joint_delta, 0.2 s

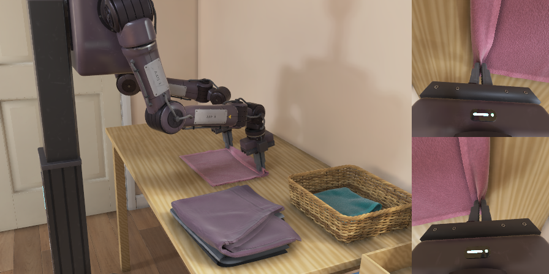R joints 15 -2 -17 70 3 -73 -75, 553 -108 28, 21 0 -98, 98 0 21, 5. L joints 19 9 -20 69 -31 -70 -41, 552 140 27, 20 0 -98, -98 0 -20, 4. Torso joints 853. Base. Camera -202 -1309 623, 39 86 -33, 91 -41 1

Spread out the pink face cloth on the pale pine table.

R521493508473495495498499 L519490508471494496494496
